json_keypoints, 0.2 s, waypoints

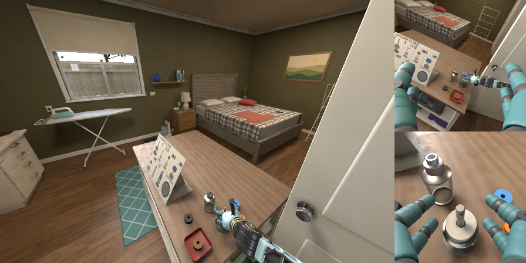R 458 -339 903, 80 -22 -56, -26 -97 0, 63, tips 19 -39 131, 19 40 131, -19 40 131, -19 -40 131. L 379 183 1380, 41 -87 -27, -83 -48 28, 112, tips 19 66 131, 19 -66 131, -19 -66 131, -19 66 131. Base. Camera 136 -39 1517, 82 -39 -42, -43 -90 0
{"right": {"points": [362.2, -313.1, 970.1, 468.8, -299.1, 902.6, 447.4, -379.0, 902.8], "thumb": [18.9, -39.5, 130.7], "index": [18.6, 39.5, 131.1], "middle": [-18.6, 39.5, 130.9], "ring": [-18.6, -39.6, 131.0]}, "left": {"points": [329.9, 287.4, 1411.8, 324.6, 151.3, 1398.0, 434.3, 214.5, 1361.7], "thumb": [18.6, 66.1, 131.0], "index": [18.6, -66.2, 131.0], "middle": [-18.6, -66.2, 131.0], "ring": [-18.6, 66.2, 131.0]}, "base": [0.0, 0.0, 0.000]}

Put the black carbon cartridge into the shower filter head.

{"right": {"points": [365.8, -309.5, 1019.6, 470.4, -300.6, 951.7, 452.8, -368.6, 951.9], "thumb": [18.9, -31.4, 130.2], "index": [18.6, 28.9, 130.1], "middle": [-18.6, 28.8, 129.8], "ring": [-18.6, -29.0, 130.0]}, "left": {"points": [329.8, 287.3, 1411.7, 324.6, 151.2, 1397.9, 434.3, 214.4, 1361.7]}}
